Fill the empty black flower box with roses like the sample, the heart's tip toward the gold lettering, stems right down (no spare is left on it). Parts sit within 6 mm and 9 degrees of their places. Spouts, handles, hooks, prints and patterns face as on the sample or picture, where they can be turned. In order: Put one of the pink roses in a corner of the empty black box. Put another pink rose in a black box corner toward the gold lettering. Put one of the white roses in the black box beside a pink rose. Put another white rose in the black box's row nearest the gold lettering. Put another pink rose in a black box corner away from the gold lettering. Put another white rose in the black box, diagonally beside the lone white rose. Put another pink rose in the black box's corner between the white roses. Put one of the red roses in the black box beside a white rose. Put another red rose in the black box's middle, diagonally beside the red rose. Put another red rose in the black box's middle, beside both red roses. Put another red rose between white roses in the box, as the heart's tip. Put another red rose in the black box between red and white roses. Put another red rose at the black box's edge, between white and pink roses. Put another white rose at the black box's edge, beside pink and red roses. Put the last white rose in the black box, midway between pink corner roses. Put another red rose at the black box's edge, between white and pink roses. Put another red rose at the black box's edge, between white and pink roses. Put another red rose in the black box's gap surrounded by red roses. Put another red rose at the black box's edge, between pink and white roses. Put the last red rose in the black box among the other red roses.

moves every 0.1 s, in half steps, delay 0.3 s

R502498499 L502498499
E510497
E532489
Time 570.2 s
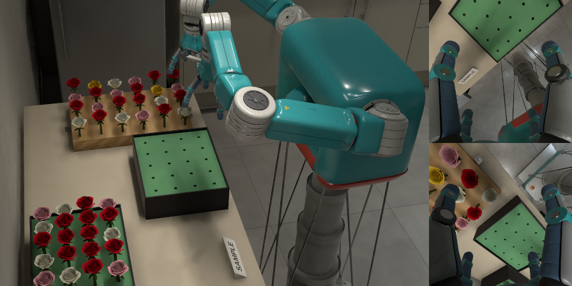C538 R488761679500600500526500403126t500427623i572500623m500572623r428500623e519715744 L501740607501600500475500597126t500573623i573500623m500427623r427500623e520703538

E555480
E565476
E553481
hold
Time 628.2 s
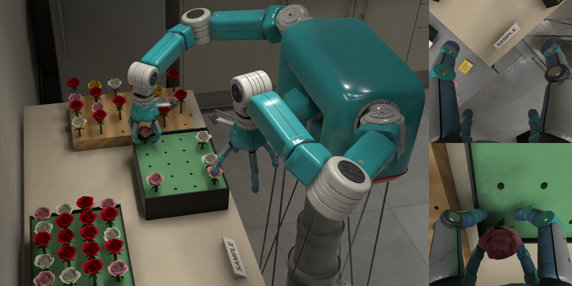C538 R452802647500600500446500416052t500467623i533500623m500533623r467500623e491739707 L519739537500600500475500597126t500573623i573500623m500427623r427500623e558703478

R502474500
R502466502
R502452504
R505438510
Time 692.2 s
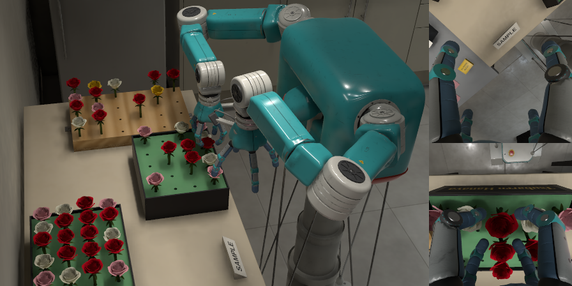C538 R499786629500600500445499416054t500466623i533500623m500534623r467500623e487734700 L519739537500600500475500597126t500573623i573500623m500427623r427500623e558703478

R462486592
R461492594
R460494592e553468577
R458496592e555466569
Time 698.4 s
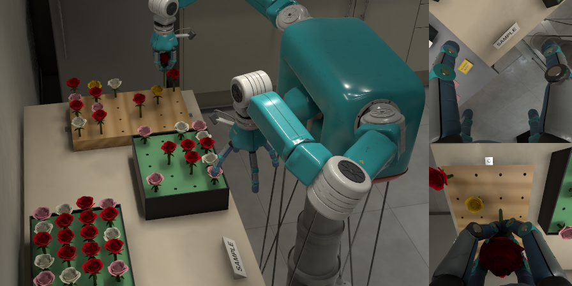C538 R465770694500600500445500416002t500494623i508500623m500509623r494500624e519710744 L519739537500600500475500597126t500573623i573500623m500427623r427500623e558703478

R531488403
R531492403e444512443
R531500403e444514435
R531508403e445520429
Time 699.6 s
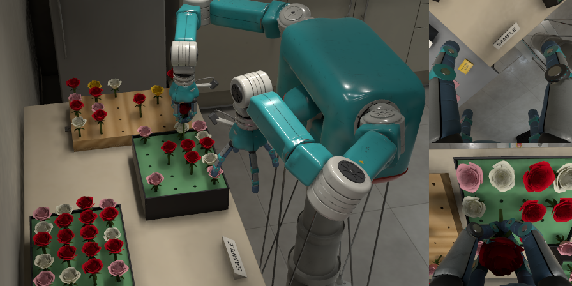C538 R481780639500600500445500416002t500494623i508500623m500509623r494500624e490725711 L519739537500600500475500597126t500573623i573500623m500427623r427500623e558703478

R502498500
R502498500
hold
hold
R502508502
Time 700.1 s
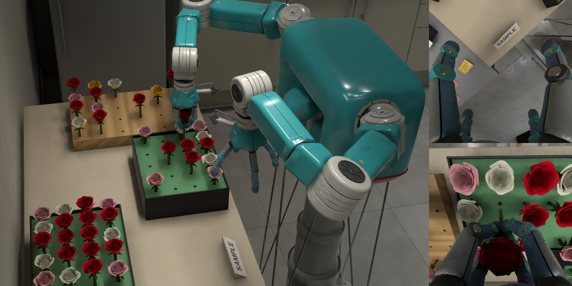C538 R481783638500600500445500416002t500494623i508500623m500509623r494500624e490727710 L519739537500600500475500597126t500573623i573500623m500427623r427500623e558703478

R502518502
R502524502
R502524504
R502522502i486501492r514501492
R500518500
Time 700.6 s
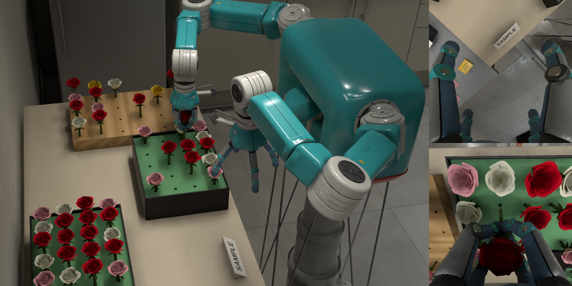C538 R481786639500600500445500416002t500494623i508500623m500509623r494500624e490729711 L519739537500600500475500597126t500573623i573500623m500427623r427500623e558703478

R502518500
R502518502
R504524502
R504530502t500509495i485501491m500484491r516501490
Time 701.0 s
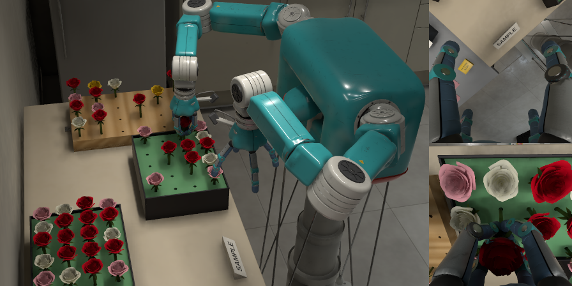C538 R481791639500600500445500416002t500494623i508500623m500509623r494500624e491732711 L519739537500600500475500597126t500573623i573500623m500427623r427500623e558703478

R504532504t500510494i483501490m500482490r518501489
R504532504t500511493i481501488m500481488r520501487
R502530502i481501488r519501488
R502524502i481501488r519501488
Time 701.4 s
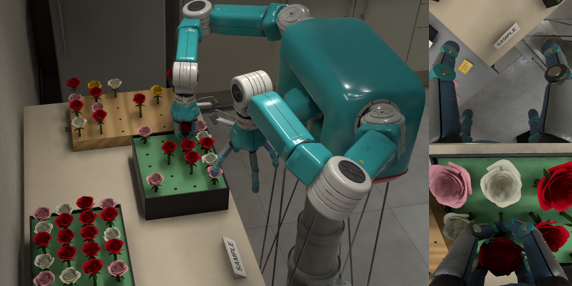C538 R482796639499600500445499416002t500494623i508500623m500509623r494500624e491734711 L519739537500600500475500597126t500573623i573500623m500427623r427500623e558703478

R502514502i482501489r519501488
Ri482501489r519501488
Ri482501489r519501488
Ri482501489r519501488
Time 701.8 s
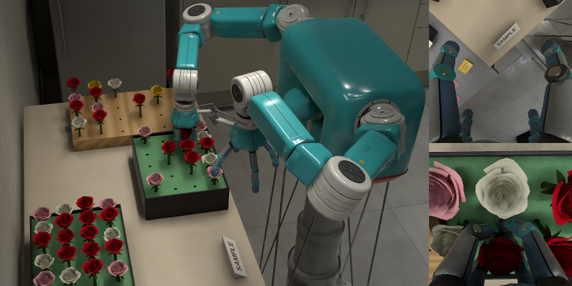C538 R482802639500600500445499416001t500494622i508500623m500509623r494500624e492738710 L519739537500600500475500597126t500573623i573500623m500427623r427500623e558703478

Rt500508495i486501492m500485491r515501491
R504502502t500503499i495500498m500495498r505500498
R504500502t500499500i501500500m500501500r499500500
R502496502t500498500i502500500m500502500r498500500
R502492502t500497499i503500499m500503499r497500499
R502490500t500496499i504500499m500504499r496500499
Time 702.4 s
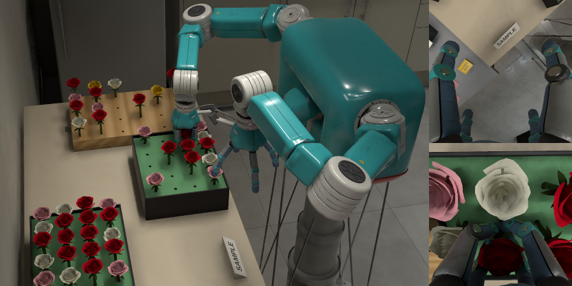C538 R482802639499600500445499416002t500494623i508500623m500509624r493500624e492738711 L519739537500600500475500597126t500573623i573500623m500427623r427500623e558703478

R502488500t500488500i512500499m500512499r486500499
R500486500t500480501i519500501m500519500r480500500
R500484500t500478501i521500501m500520500r478500500
R502484502
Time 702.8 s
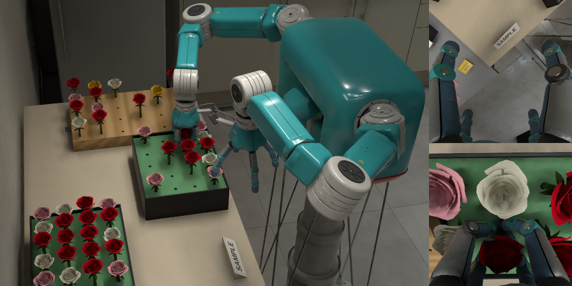C538 R482801639500600500446500416009t500490622i512500622m500513623r490500623e492737711 L519739537500600500475500597126t500573623i573500623m500427623r427500623e558703478

R502484502m500507500
R502484500
R502482500
R502480500
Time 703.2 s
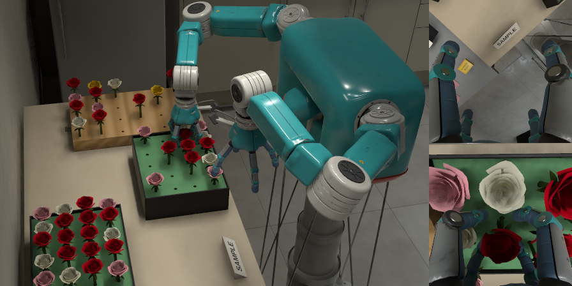C538 R482798639500600500445500416051t500468623i532500623m500532623r469500623e491736711 L519739537500600500475500597126t500573623i573500623m500427623r427500623e558703478

R502478500
R502474500
R500468502
R500456504
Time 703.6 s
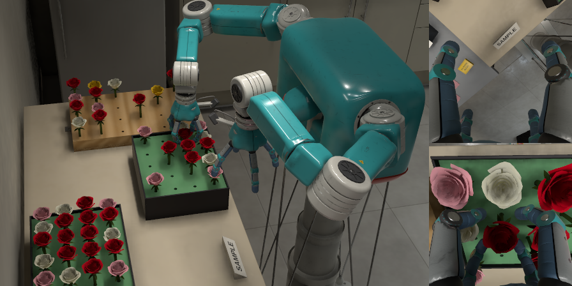C538 R482794639500600500445500416053t500466623i534500623m500533623r466500623e491734711 L519739537500600500475500597126t500573623i573500623m500427623r427500623e558703478

R499444512
R498448544
R493464577e534458565
R491478597e550464580
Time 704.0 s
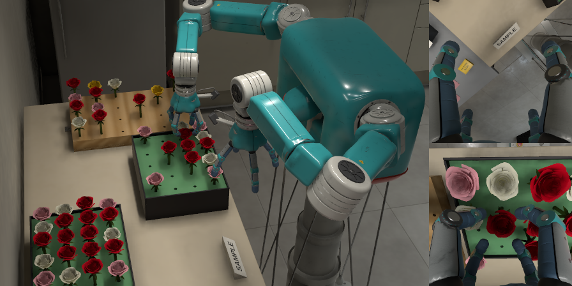C538 R482786640500600500445500416053t500466623i534500623m500533623r466500623e491730712 L519739537500600500475500597126t500573623i573500623m500427623r427500623e558703478

R490486603e560468583
R490492607
R488496608
R488498606
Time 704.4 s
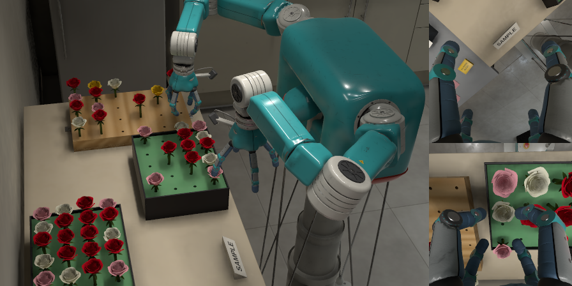C538 R480780657500600500445499416053t500466623i534500623m500533623r466500623e498722725 L519739537500600500475500597126t500573623i573500623m500427623r427500623e558703478

R488500606
R488502608
R488504608
R488506608
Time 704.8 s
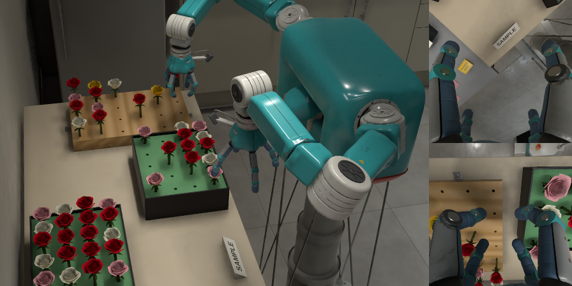C538 R477779681500600500445500416053t500466623i534500623m500533623r466500623e513715740 L519739537500600500475500597126t500573623i573500623m500427623r427500623e558703478

R488508606
R488510606
R488514604
R489524597
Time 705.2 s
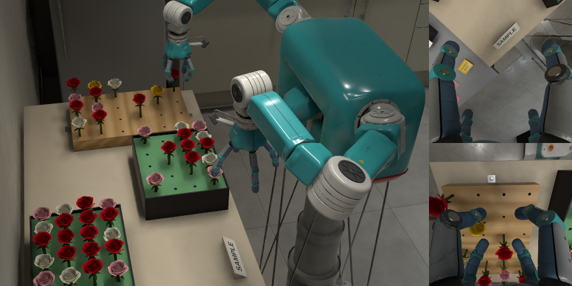C538 R474781705500600499445500416053t500466623i534500623m500533623r466500623e527708748 L519739537500600500475500597126t500573623i573500623m500427623r427500623e558703478

R490536589
R494550561
R499560528
R501550508
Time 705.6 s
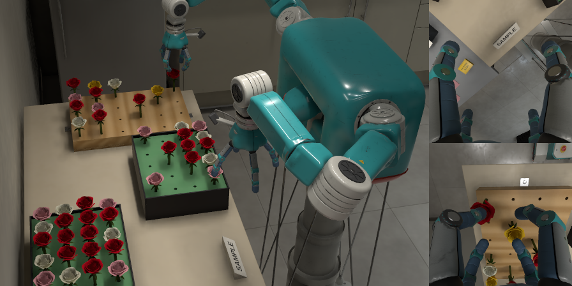C538 R472786727500600499445500416053t500466623i534500623m500533623r466500623e534704750 L519739537500600500475500597126t500573623i573500623m500427623r427500623e558703478

R500532502
R500514500
R502502500
hold
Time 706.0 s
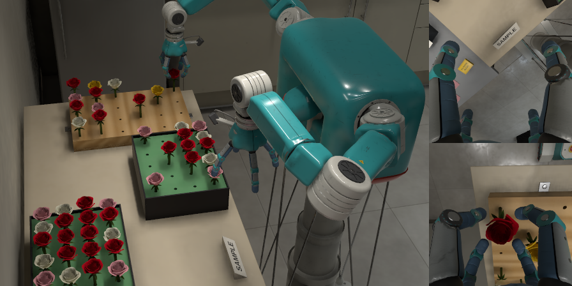C538 R471797733500600499446500416053t500466623i534500623m500533623r466500623e533708751 L519739537500600500475500597126t500573623i573500623m500427623r427500623e558703478

hold
R500506500t500504500i495500500m500496500r504500500
R502514500t500505500r505500500
R502518500i494500500m500496500
R502516500t500505500i494500500m500496500r505500500
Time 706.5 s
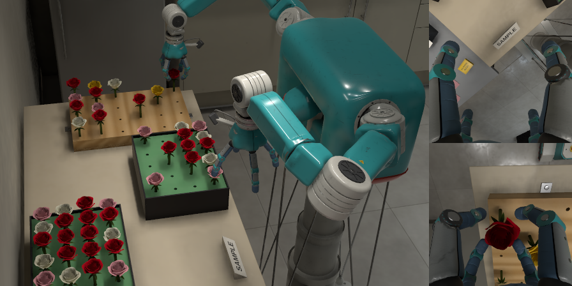C538 R471799733500600500445500416053t500466623i534500623m500533623r466500623e532710751 L519739537500600500475500597126t500573623i573500623m500427623r427500623e558703478

R502514500t500505500i494500500m500496500r505500500
R500512500i494500500m500496500r505500500
R500510500t500505500i494500500m500496500r505500500
R502508500t500505500i494500500m500496500r505500500
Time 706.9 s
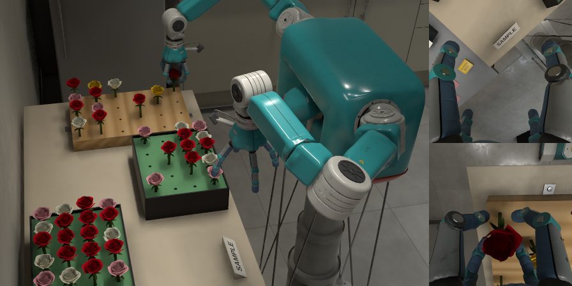C538 R471803733500600500445500416043t500473623i527500623m500529623r472500623e531712750 L519739537500600500475500597126t500573623i573500623m500427623r427500623e558703478

R502506500i494500500m500496500r505500500
R502504500t500505500i494500500m500496500r505500500
R502504502t500505500i494500499m500496500r505500500
R500502502i494500499m500496500r505500500
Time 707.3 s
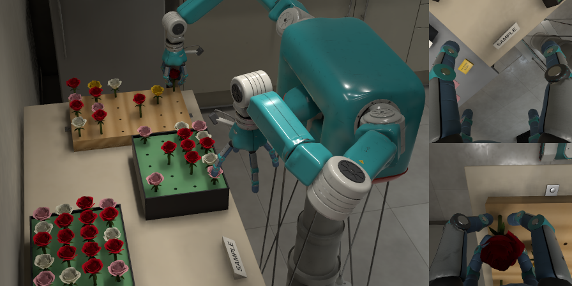C538 R471806733500600500445500416032t500478623i521500624m500524623r477500623e530713750 L519739537500600500475500597126t500573623i573500623m500427623r427500623e558703478

R500500500t500505500i494500500m500496500r505500500
R500500498t500505500i495500500m500496500r505500500
R502500500i495500500m500495500r505500500
Rt500505500i494500500m500495500r505500500
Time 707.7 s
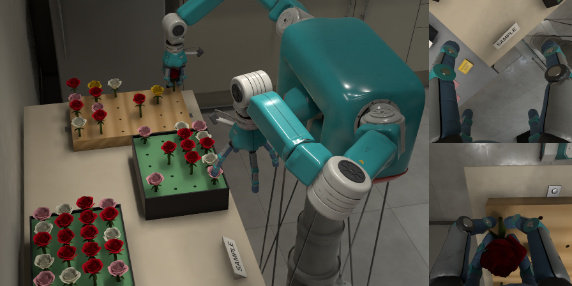C538 R471807733500600500445500416023t500484623i514500623m500520623r483500623e530714750 L519739537500600500475500597126t500573623i573500623m500427623r427500623e558703478

R502500500t500505500i495500500m500495500r506500500
Rt500505500i494500500m500495500r506500500e494496497
R500498500t500505500i495500500m500495500r506500500
R500494500t500505500i498500499m500495500r501500499
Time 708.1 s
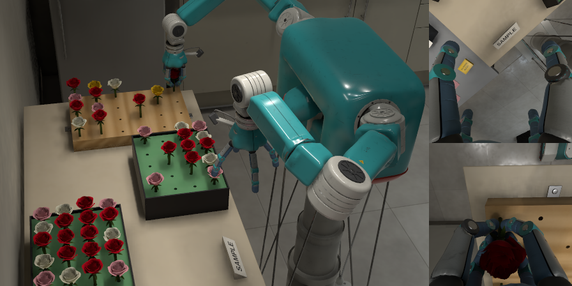C538 R471807733500600500445500416012t500489623i509500624m500515623r488500624e530714750 L519739537500600500475500597126t500573623i573500623m500427623r427500623e558703478

R502482502t500505500m500494500
R502466500t500504497i491500495m500494497r509500496
R501444492t500509494i483500491m500488493r516500492
R500428478t500513490i477500486m500482487r521500487
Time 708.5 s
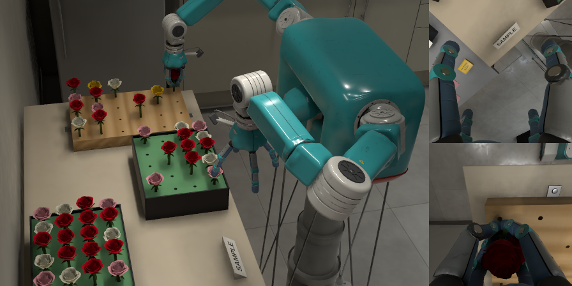C538 R471807733500600500445500416005t500493624i508500625m500511624r490500624e529714750 L519739537500600500475500597126t500573623i573500623m500427623r427500623e558703478

R498428454t500512492i479500487r521500487
R495440428m500483489
R496452412t500511493r520500488
R495462406i479500486
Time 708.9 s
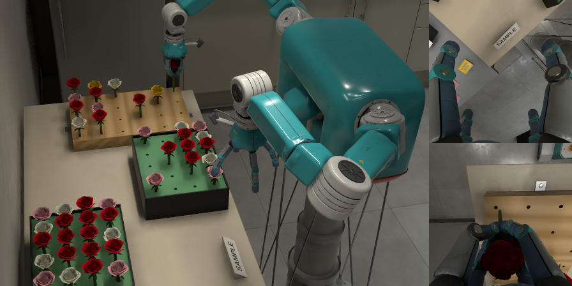C538 R471794729500600500445500416002t500494623i506500624m500509623r492500624e532708750 L519739537500600500475500597126t500573623i573500623m500427623r427500623e558703478

R493466404m500484490
R493470404
R495476404
R495478402
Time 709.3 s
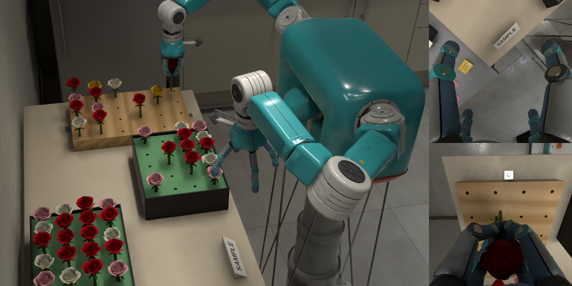C538 R469785710500600500445500416001t500495623i506500624m500509623r492500624e528708749 L519739537500600500475500597126t500573623i573500623m500427623r427500623e558703478

R493478402t500511493e438520458
R493480400
R495484400
R495488402
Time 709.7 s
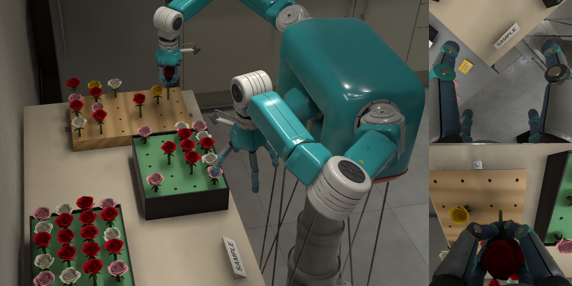C538 R468780688500600500445500416001t500495623i505500624m500509623r492500624e517714743 L519739537500600500475500597126t500573623i573500623m500427623r427500623e558703478

R493492402
R493498404
R496512418
R498524440
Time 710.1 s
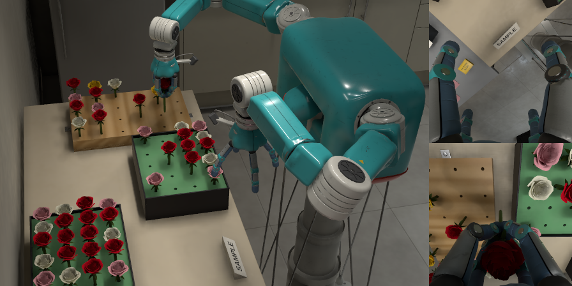C538 R466777666500600500445500416001t500495622i505500624m500509623r492500624e503719731 L519739537500600500475500597126t500573623i573500623m500427623r427500623e558703478

R499526468
R501522490
R502512500
hold
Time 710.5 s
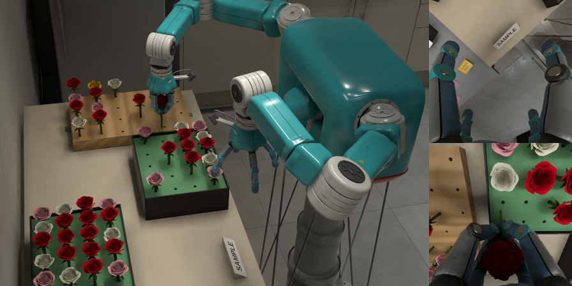C538 R465781650500600500445500416001t500495622i505500624m500509623r492500624e493724718 L519740537500600500475500597126t500573623i573500623m500427623r427500623e558703478

Rm499484491
Rm499484491
R502498500m499484491
R504508502i480501487m498484490
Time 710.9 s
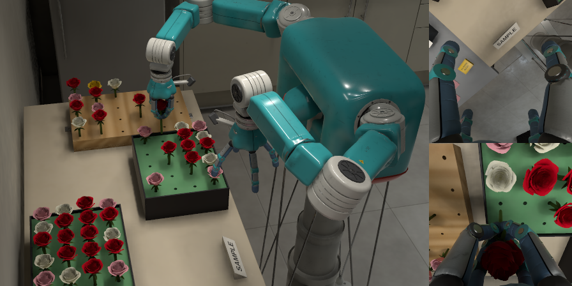C538 R465783649500600500445500416001t500495622i505500624m500509623r492500624e493726716 L519739537500600500475500597126t500573623i573500623m500427623r427500623e558703478

R504518502i480501487m498484490r520501487
R504524502i480501487m498484490r520501487
R504524502i480501487m498484490r520501487
R504522500i480501487m498484490r520501487
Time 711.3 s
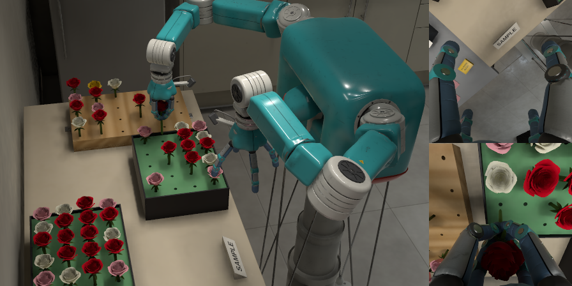C538 R465785650500600500445500416001t500495622i505500624m500510623r492500624e493726716 L519739537500600500475500597126t500573623i573500623m500427623r427500623e558703478

R502518500i480501487m498484490r520501487
R502518500t499511493i480501487m498484491r520501488
R502518500i480501487m498484491r520501488e500504500
R504522502i480501487m498484491r520501488
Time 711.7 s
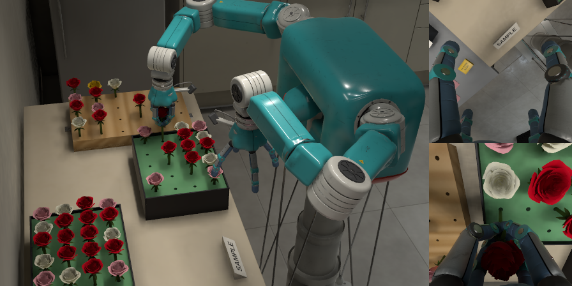C538 R465791650500600500445500416001t500495622i505500624m500509623r492500624e493729716 L519739537500600500475500597126t500573623i573500623m500427623r427500623e558703478

R504528504i481501487m498484490r520501487
R504534502i481501487m498484490r520501487
R504534502i481501487m498484490r520501487
R504530502i481501487m497485490r520501487
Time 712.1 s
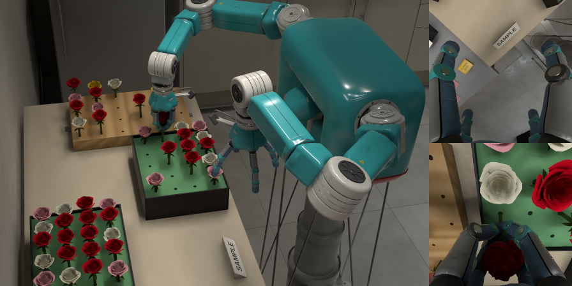C538 R466795650499600500446500416001t500495622i505500624m500510623r492500624e493731716 L519739537500600500475500597126t500573623i573500623m500427623r427500623e558703478

R504524502t499511493i481501488m497485491r520501488
R502514502t499512493i481501488m497485491r520501488
Rt499511492i481501487m497485491r520501487
Rt499511492i481501487m497485491r520501487
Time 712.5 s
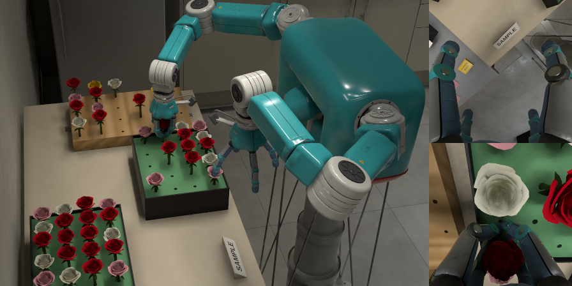C538 R466802650500600500445500416001t500495622i505500623m500509622r492500624e493734716 L519739537500600500475500597126t500573623i573500623m500427623r427500623e558703478

Rt499511492i481502487m497485491r520501487
Rt499509495i485501491m498488494r515501491
R504500502t500503499i495500498m499496498r506500498
R504498502t500499500i501500500m500501500r499500500
R502494502t500498500i502500500m500502500r498500500
R502490502t500497500i503500500m500503500r497500500
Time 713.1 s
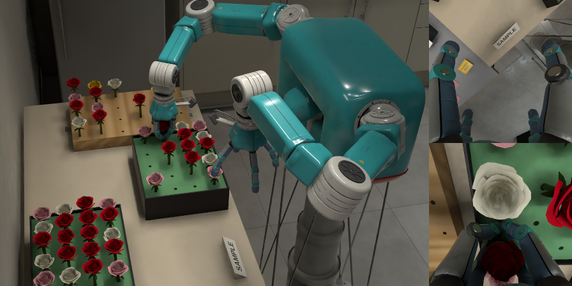C538 R466802650499600500445499416001t500495622i505500623m500510622r492500623e494735716 L519739537500600500475500597126t500573623i573500623m500427623r427500623e558703478

R502488500t500496500i504500500m500504500r496500500
R502486500t500488500i515500499m500512499r489500499
R500486500t500480500i522500499m500519500r482500499
R500486500t500478500i523500499m500521500r480500499
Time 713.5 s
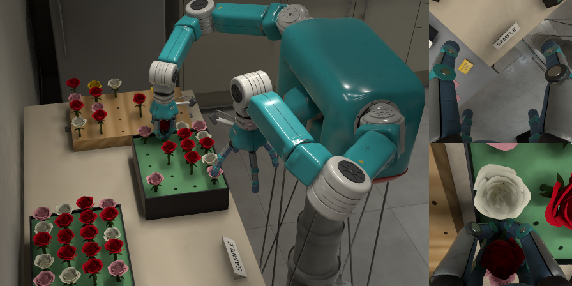C538 R466802650500600500446500416006t500493622i507500624m500512623r489500624e494735716 L519740537500600500475500597126t500573623i573500623m500427623r427500623e558703478

R502486500t500484501i517500500m500513501
R502484500r491500500
R502482500
R502482502t500499500i503500500
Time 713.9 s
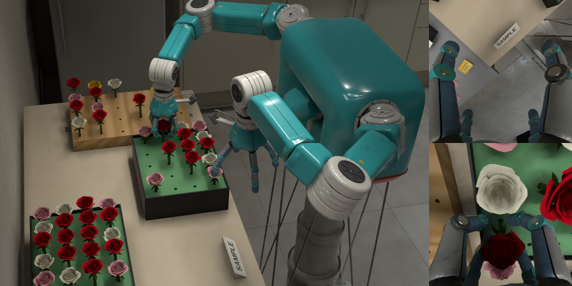C538 R466799650500600500445500416040t500475623i525500623m500528623r475500623e493733716 L519739537500600500475500597126t500573623i573500623m500427623r427500623e558703478

R502482502i501500500
R502478500
R502474500
R500466500
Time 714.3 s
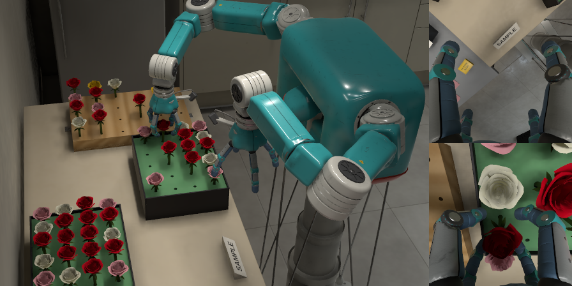C538 R466796650500600500445500416054t500467624i534500623m500533623r467500623e493732716 L519739537500600500475500597126t500573623i573500623m500427623r427500623e558703478

R500450502
R500434504
R490420521
R478416540
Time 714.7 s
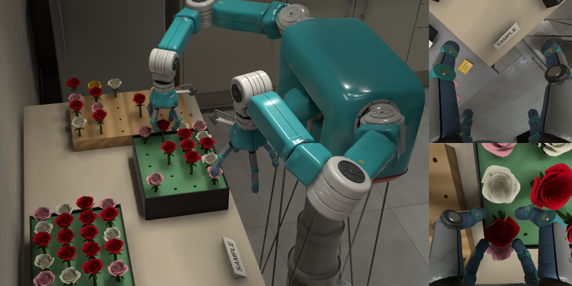C538 R466791650500600500445500416054t500466623i534500623m500534623r466500623e493729717 L519739537500600500475500597126t500573623i573500623m500427623r427500623e558703478

R469432551
R467456555e519470526
R474476547
R483488530
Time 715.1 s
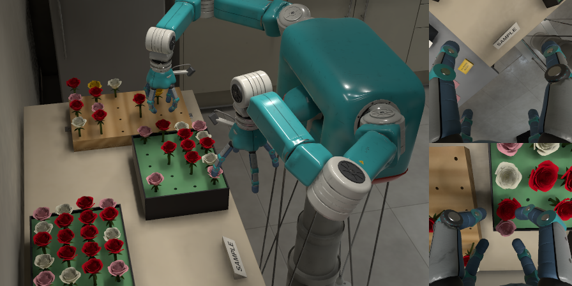C538 R463775654500600500445500416054t500466623i534500623m500534623r466500623e495721720 L519739537500600500475500597126t500573623i573500623m500427623r427500623e558703478

R491494515
hold
hold
hold
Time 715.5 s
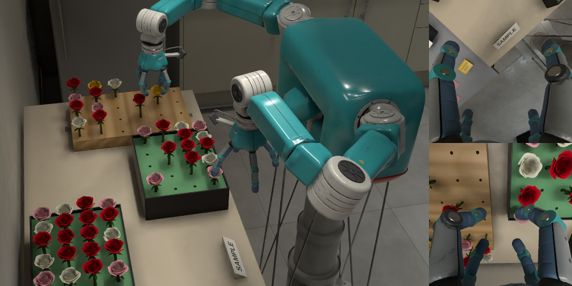C538 R457769664500600500445500416054t500466623i534500623m500534623r466500623e498717724 L519739537500600500475500597126t500573623i573500623m500427623r427500623e558703478

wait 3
R502498500
hold
hold
B503500505
B512500518
R500498498 B524501537
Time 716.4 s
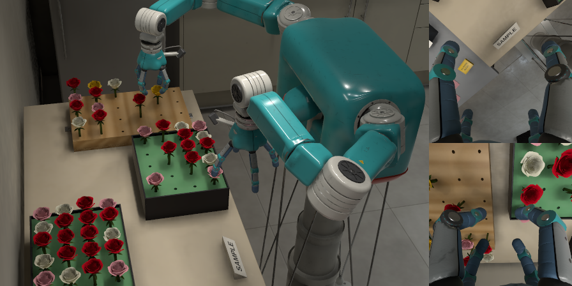C538 R457769664500600500445500416054t500466623i534500623m500534623r466500623e498717724 L519739537500600500475500597126t500573623i573500623m500427623r427500623e558703478

R496500494 L496500496 B533502552
B537502559
L502498500 B537503558
B532505543
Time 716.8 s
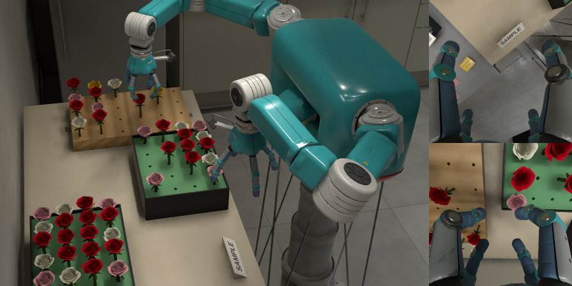C538 R447768653500600500451499413054t500466623i534500623m500534623r466500623e487717718 L517739531500600500469500595126t500573623i573500623m500427623r427500623e559703475

B523507521
B511509496
R505494509 L503494507
hold
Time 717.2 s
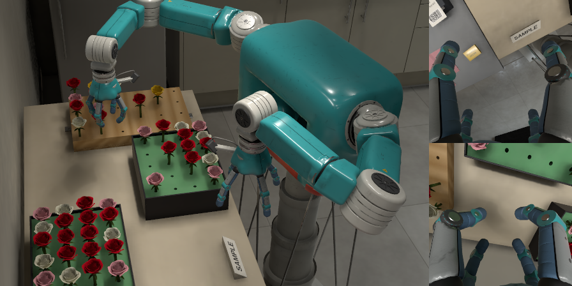C538 R426769621500600500469500405054t500466623i534500623m500534623r466500623e453717693 L519740515500600500451500587126t500573623i573500623m500427623r427500623e572703469

hold
R499500494
L498500500
hold
